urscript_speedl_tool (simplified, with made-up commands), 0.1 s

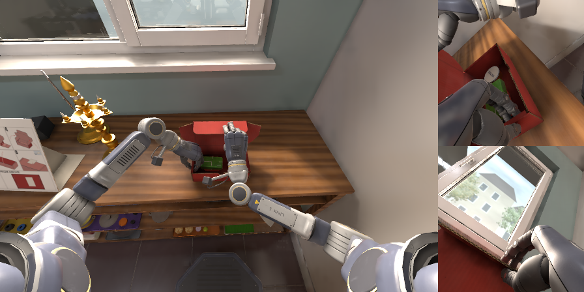R 32 425 435, -9 26 96, -2 -96 26, 3, tips 15 37 124, 24 55 126, 7 55 124, -10 41 56, -22 42 51. L -106 567 361, -3 100 0, -100 -3 -3, 3, tips 15 -36 124, 25 -54 126, 6 -55 125, -10 -43 56, -22 -42 51. Base. Head 0 50. Camera 632, 0 77 64, 100 0 0

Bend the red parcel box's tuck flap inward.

right: speedl(in_tool([0.001, -0.023, 0.003, 0.00, 0.00, 0.00]), a=5)
right: rq_move(213)
right: set_thumb([0.000, -0.053, 0.006])
right: set_index([-0.001, 0.085, 0.008])
right: set_middle([0.000, 0.064, 0.008])
right: set_ring([0.002, 0.001, 0.019])
right: set_little([-0.004, -0.010, 0.011])
left: speedl(in_tool([0.000, 0.000, 0.000, 0.00, 0.00, 0.00]), a=5)
left: rq_move(255)
left: set_thumb([0.000, 0.000, 0.000])
left: set_index([0.000, 0.000, 0.000])
left: set_middle([0.000, 0.000, 0.000])
left: set_ring([0.000, 0.000, 0.000])
left: set_little([0.000, 0.000, 0.000])
set_base([0.000, 0.000, 0.00])
set_head([0.00, 0.00])
